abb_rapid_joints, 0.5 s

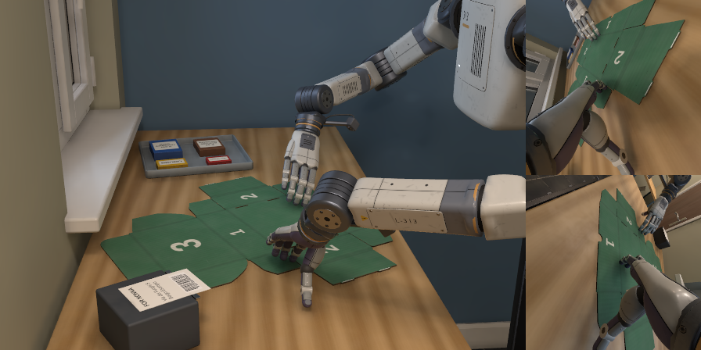R joints 28 54 -52 115 66 -51 -47, 444 -164 3, 28 -5 -96, 7 100 -3, 96, tips 15 -36 106, 23 128 108, 4 131 108, -13 130 105, -31 125 83. L joints 33 60 -52 100 89 -50 -70, 497 255 1, 27 4 -96, -6 100 2, 96, tips 15 36 106, 21 -129 108, 4 -130 108, -13 -131 105, -31 -125 83. Torso joints 741. Base. Camera 620 1270 579, -6 -94 -35, -100 7 0
T_ROB_R: MoveAbsJ [27.8,54.5,-52.3,115.0,66.5,-50.9,-46.7], vmax, fine, tool0;
T_ROB_R: g_MoveTo 96.0;
T_ROB_R: Set_thumb [14.7,-36.1,106.0];
T_ROB_R: Set_index [22.7,128.4,108.2];
T_ROB_R: Set_middle [3.7,130.5,107.9];
T_ROB_R: Set_ring [-12.7,130.5,104.7];
T_ROB_R: Set_little [-30.9,125.0,83.3];
T_ROB_L: MoveAbsJ [33.1,59.9,-52.1,100.3,88.7,-50.1,-69.9], vmax, fine, tool0;
T_ROB_L: g_MoveTo 96.0;
T_ROB_L: Set_thumb [15.2,36.4,106.2];
T_ROB_L: Set_index [21.3,-128.9,108.0];
T_ROB_L: Set_middle [3.9,-130.2,108.2];
T_ROB_L: Set_ring [-12.7,-130.7,104.6];
T_ROB_L: Set_little [-30.9,-125.0,83.3];
Set_torso [740.7];
Set_base [0.0,0.0,0.0];

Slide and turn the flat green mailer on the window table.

T_ROB_R: MoveAbsJ [27.9,56.1,-52.6,119.8,66.8,-52.9,-46.2], vmax, fine, tool0;
T_ROB_R: Set_thumb [14.7,-35.9,106.7];
T_ROB_R: Set_index [24.5,125.9,109.7];
T_ROB_R: Set_middle [3.7,130.0,108.1];
T_ROB_R: Set_ring [-12.6,130.5,104.6];
T_ROB_R: Set_little [-30.3,124.6,84.4];
T_ROB_L: MoveAbsJ [38.9,54.3,-52.2,94.2,88.8,-56.7,-72.4], vmax, fine, tool0;
T_ROB_L: Set_thumb [15.2,36.6,106.0];
T_ROB_L: Set_index [19.8,-122.3,111.3];
T_ROB_L: Set_middle [4.0,-130.0,108.3];
T_ROB_L: Set_ring [-12.6,-130.8,104.6];
T_ROB_L: Set_little [-30.3,-124.6,84.4];
Set_base [0.0,0.1,0.0];
